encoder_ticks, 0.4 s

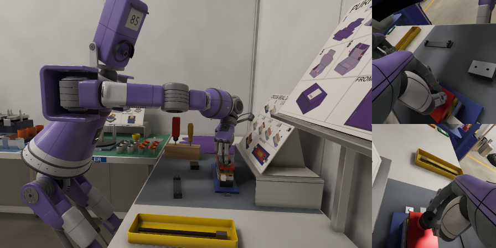R joints 118 -5 -103 41 86 -116 158, 568 -56 115, 0 0 -100, -42 -91 0, 10, tips 3 37 121, 25 64 126, 6 60 124, -10 42 59. L joints 110 27 -80 50 117 -95 -96, 569 145 115, -1 0 -100, 50 87 -1, 6, tips 26 -39 122, 23 -57 124, 5 -64 125, -10 -43 56. Torso joints 396. Base. Camera 460 -887 382, -6 99 -16, 100 6 2
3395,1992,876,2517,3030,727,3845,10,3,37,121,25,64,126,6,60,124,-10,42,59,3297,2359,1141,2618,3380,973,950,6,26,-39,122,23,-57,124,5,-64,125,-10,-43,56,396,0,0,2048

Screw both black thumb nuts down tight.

3394,1980,872,2489,3023,732,3822,28,15,24,124,24,70,125,6,70,125,-10,40,65,3300,2346,1140,2596,3378,970,941,0,16,-39,122,23,-57,124,6,-59,124,-10,-42,56,396,0,0,2048
